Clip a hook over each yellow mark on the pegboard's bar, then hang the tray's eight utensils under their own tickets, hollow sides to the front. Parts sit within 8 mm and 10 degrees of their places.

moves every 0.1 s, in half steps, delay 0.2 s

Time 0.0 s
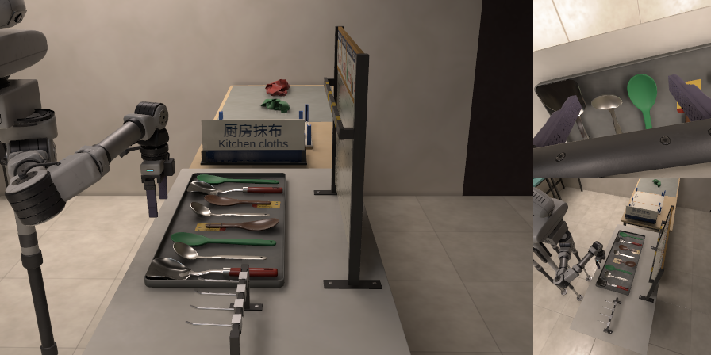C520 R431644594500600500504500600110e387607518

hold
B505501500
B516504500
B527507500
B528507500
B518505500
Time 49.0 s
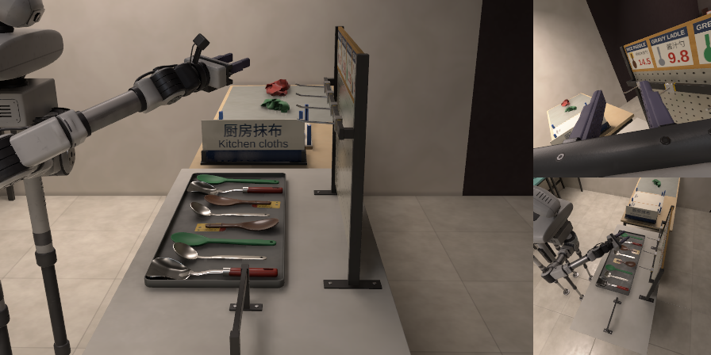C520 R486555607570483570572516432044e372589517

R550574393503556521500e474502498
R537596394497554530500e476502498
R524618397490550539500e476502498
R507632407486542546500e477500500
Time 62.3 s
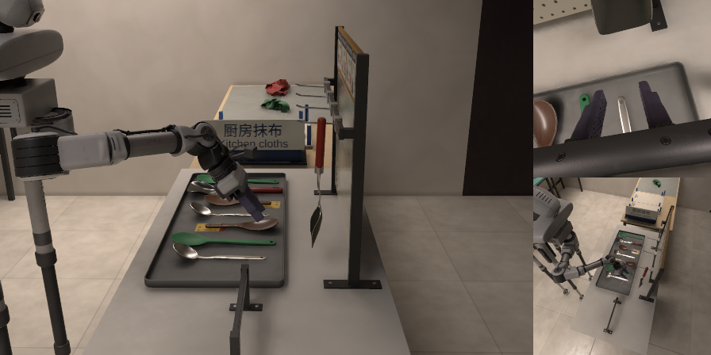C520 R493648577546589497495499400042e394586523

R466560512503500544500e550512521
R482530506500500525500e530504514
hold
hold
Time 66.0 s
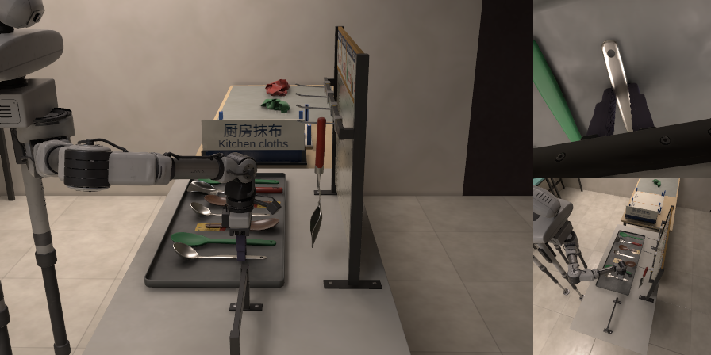C520 R483673580500600500496500400018e411596529

R500416510499500496500e488454505
R503408521499500489500e488448507
R509400546499500479500e487446509
R514398567500500469500e493474504
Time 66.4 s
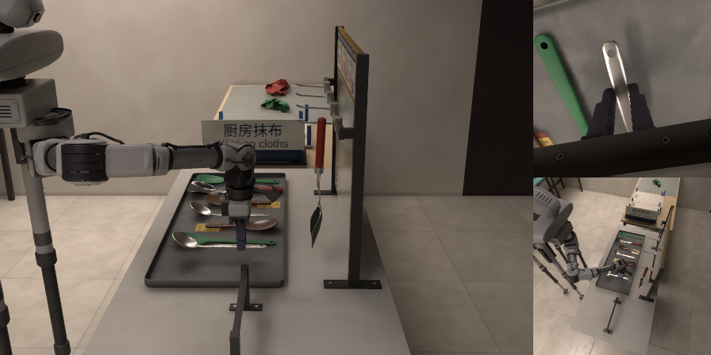C520 R483661582502600500496500400018e409588530

R516398584498500460500e500480508
R517400595499500454500e514496512
R518400599498500452500e524486520
R520400600498500452500e539496526
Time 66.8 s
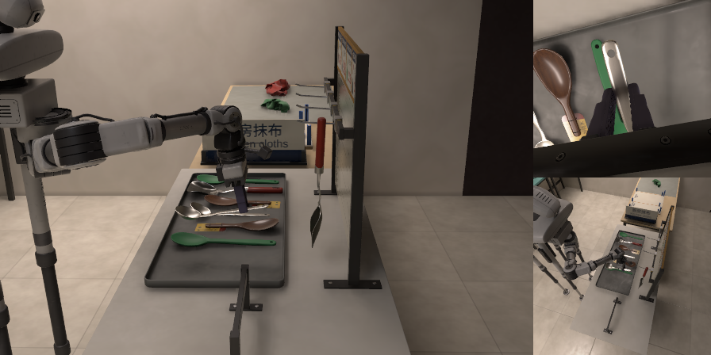C520 R486640596525597499496500400018e409583532

R527398599499500448500e544486538
R534400601500500444500e555498545
R547402600497500437500e559490554
R560406599497500431500e569502563
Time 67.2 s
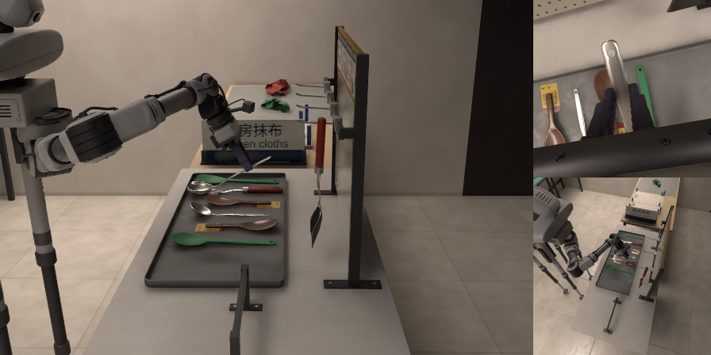C520 R490620616557582497496500400018e418581539

R573410595496500425500e565498568
R577418587497500423500e565510570
R565434568496500435500e555522559
R548456549497500454500e541524543
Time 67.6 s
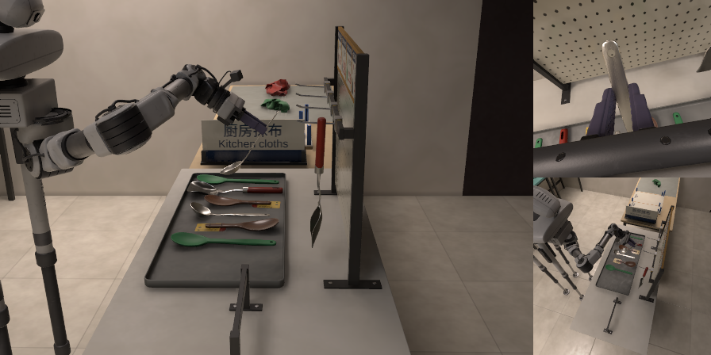C520 R503601635589546496495500400018e431581552

R527480523498500475500
R511492507
hold
hold
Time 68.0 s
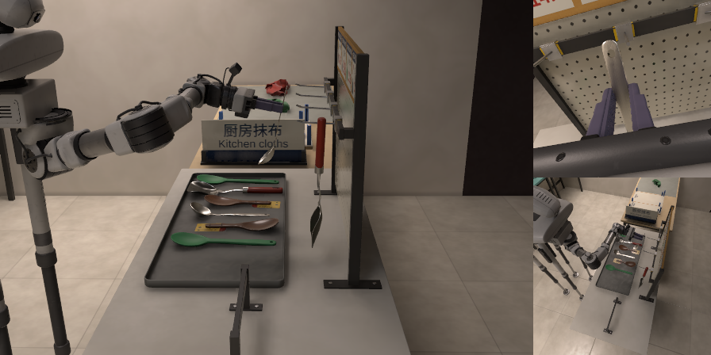C520 R511593644598519495495500400018e436584558

hold
hold
R505502489
R512502478
R515502473
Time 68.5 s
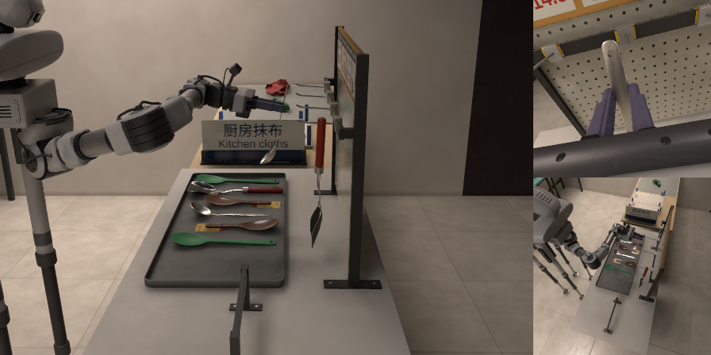C520 R511593644598519495495500400018e436584558

R514502477
R516504485
R522508495
R525510498500500498500
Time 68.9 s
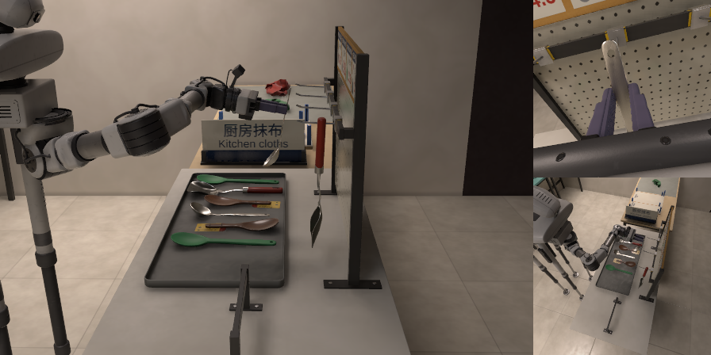C520 R514594639598519495495500400018e434586554

R525508498500500494500
R525506500500498485500
R525504500499500479500
R527504499498500475500
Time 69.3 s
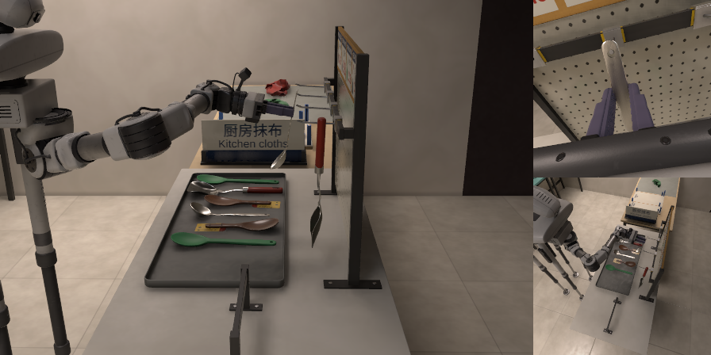C520 R519595639599516495495500400018e436588555

R529502499499500473500
R533502498499498479500
R540504498500500485500
R544504499
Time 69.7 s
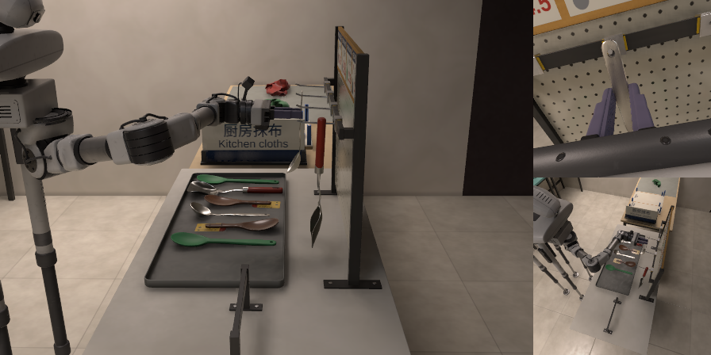C520 R525596638600499495495500400018e438592556

R542504498
R527502499
hold
hold
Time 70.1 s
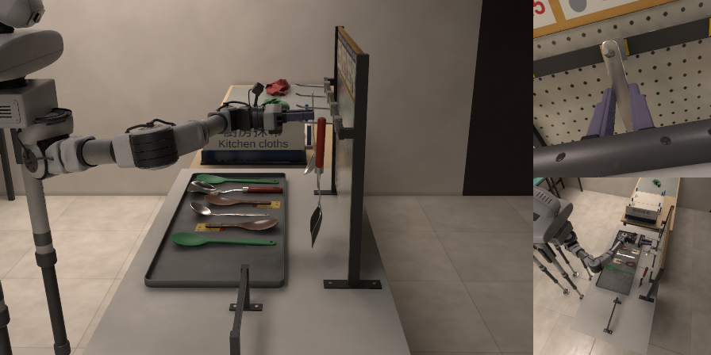C520 R534597638600495495495500400018e439595558

hold
hold
R500500500500500500524
R500502500
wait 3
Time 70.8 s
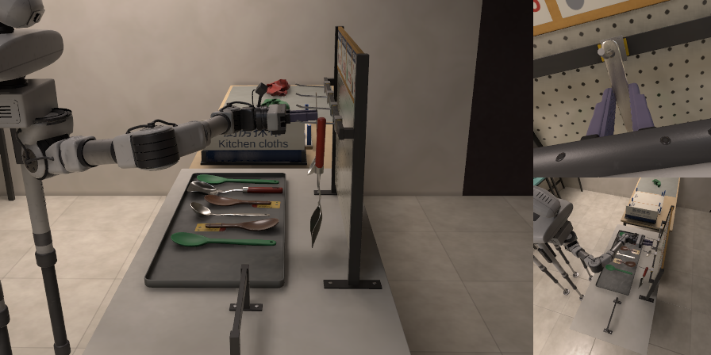C520 R534597638600495495495500400018e439595558

hold
hold
hold
hold
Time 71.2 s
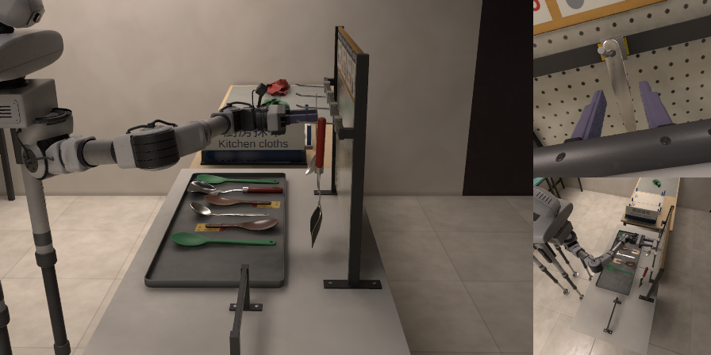C520 R534597638600495495495500400042e439595558

R475500502
R446504501
R420512497500500508500e480484474
R413528484501500519500
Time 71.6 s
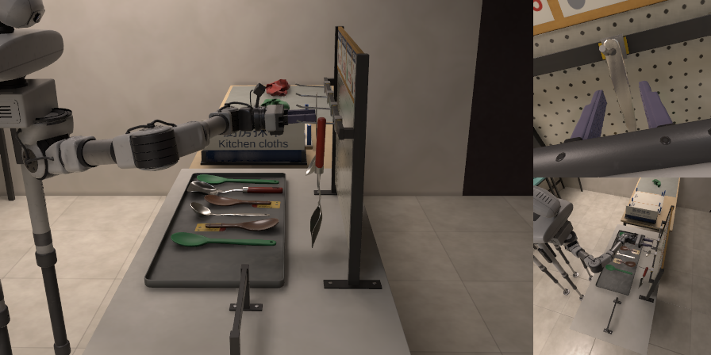C520 R529597638600495495495500400042e439595557

R421558462502500542500
R436590441502502565500
R448610427505502580500
R451616426506500584500
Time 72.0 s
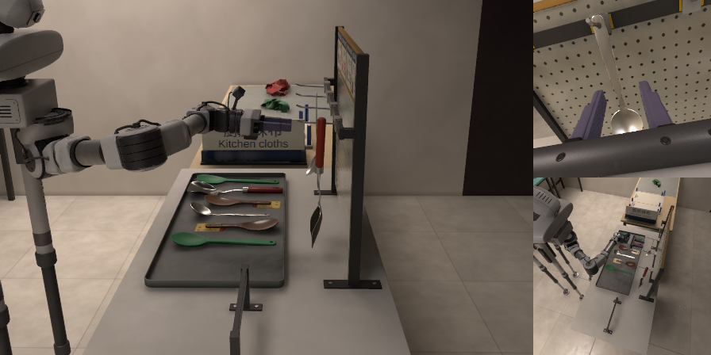C520 R513608631598521495495500400042e431593547

R453618426504500581500
R452616428505500580500
R453618431503502577500
R453616433504502575500
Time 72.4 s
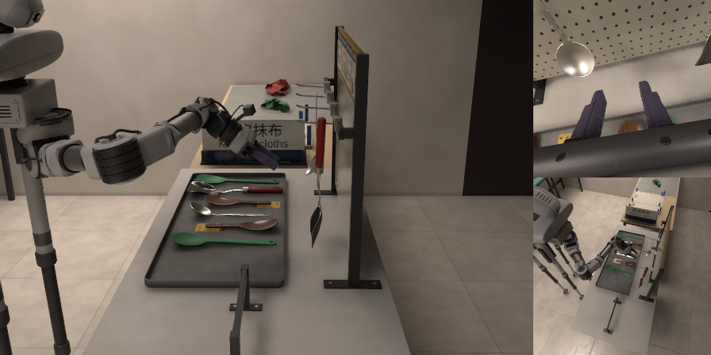C520 R504631617572570496495500400042e423597537

R454612437505500571500e494534490
R459602442504500565500e498532493
R468580455501500552500
R477556469501500535500
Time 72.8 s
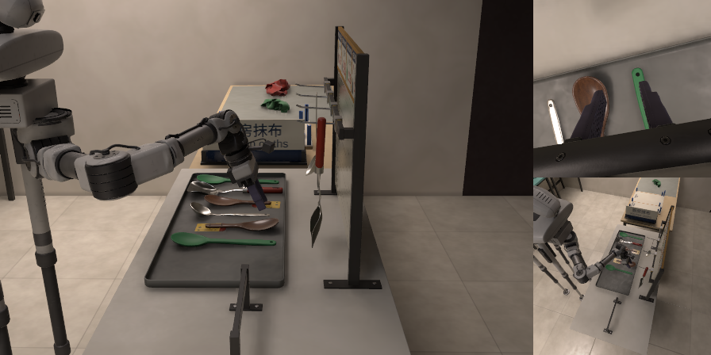C520 R495654604530595499495500400042e420603534

R487528484501500519500
hold
hold
R500500500
